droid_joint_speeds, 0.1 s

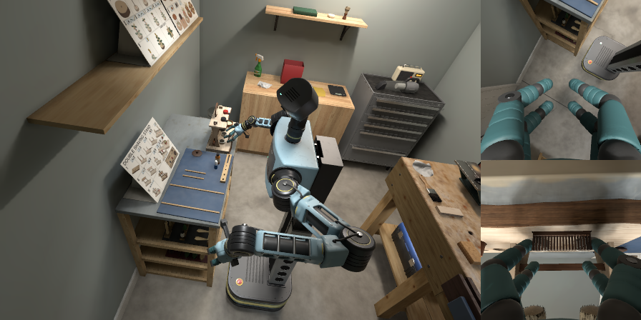R joints 140 137 -146 82 -82 34 33, 358 -608 63, 74 -2 -67, 3 100 0, 77, tips 18 -45 130, 19 48 131, -19 40 131, -19 -41 131. L joints 74 135 -68 133 -59 76 -154, 262 419 341, 24 -26 -93, -87 -48 -10, 21, tips 19 18 131, 19 -19 131, -19 -19 131, -19 18 131. Torso joints 813. Base. Camera 245 834 1155, 0 -74 -67, -99 -10 11

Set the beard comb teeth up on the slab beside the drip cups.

[-0.01, 0.00, 0.00, 0.01, 0.00, 0.00, 0.01, 0.24, 0.000, -0.029, 0.000, 0.000, 0.031, -0.001, 0.000, 0.040, 0.000, 0.000, -0.035, 0.000, 0.00, 0.00, 0.00, 0.00, 0.00, 0.00, -0.01, 0.81, 0.000, 0.000, 0.000, 0.000, 0.000, 0.000, 0.000, 0.000, 0.000, 0.000, 0.000, 0.000, -0.001, 0.000, 0.000, 0.00]
